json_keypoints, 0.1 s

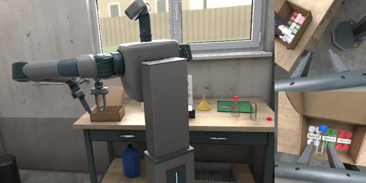R 657 122 92, 0 0 -100, -57 -82 0, 45. L 484 266 161, 1 -34 -94, -100 -3 0, 60. Base. Camera -1075 592 690, 88 -40 -26, -43 -90 -8
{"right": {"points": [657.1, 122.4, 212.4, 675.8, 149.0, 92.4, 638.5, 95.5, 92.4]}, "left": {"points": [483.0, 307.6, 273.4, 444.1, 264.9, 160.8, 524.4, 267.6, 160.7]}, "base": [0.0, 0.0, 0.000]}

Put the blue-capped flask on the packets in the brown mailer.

{"right": {"points": [661.0, 118.7, 176.0, 677.6, 141.9, 56.1, 645.4, 95.8, 55.9]}, "left": {"points": [483.2, 307.3, 273.4, 444.2, 264.5, 160.9, 524.5, 267.3, 160.7]}, "base": [0.0, -0.2, 0.000]}
